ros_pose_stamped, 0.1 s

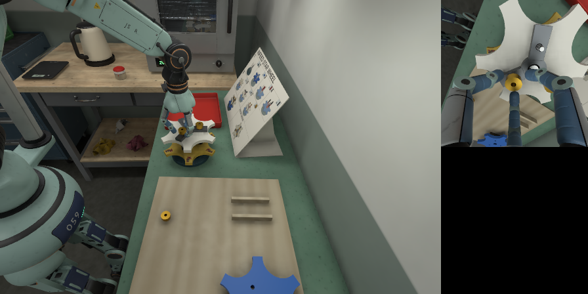R 422 234 148, 0 -1 -100, 99 14 0, 40, tips 0 -28 147, 24 14 147, -24 14 146. Base. Camera 539 -347 631, 2 72 -70, 100 0 3
pose: {position: {x: 0.4225, y: 0.2340, z: 0.1479}, orientation: {x: 0.655, y: 0.756, z: -0.003, w: 0.003}}
gripper: {position: 0.0396}
thumb: {thumb_x: 0.0000, thumb_y: -0.0278, thumb_z: 0.1468}
index: {index_x: 0.0243, index_y: 0.0136, index_z: 0.1466}
middle: {middle_x: -0.0241, middle_y: 0.0138, middle_z: 0.1463}
base: {forward: 0.0000, left: 0.0000, turn_left: 0.000}

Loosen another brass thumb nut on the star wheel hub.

pose: {position: {x: 0.4224, y: 0.2339, z: 0.1479}, orientation: {x: 0.826, y: 0.564, z: -0.004, w: 0.002}}
gripper: {position: 0.0398}
thumb: {thumb_x: 0.0000, thumb_y: -0.0282, thumb_z: 0.1469}
index: {index_x: 0.0247, index_y: 0.0136, index_z: 0.1465}
middle: {middle_x: -0.0242, middle_y: 0.0138, middle_z: 0.1463}
base: {forward: 0.0000, left: 0.0001, turn_left: 0.000}
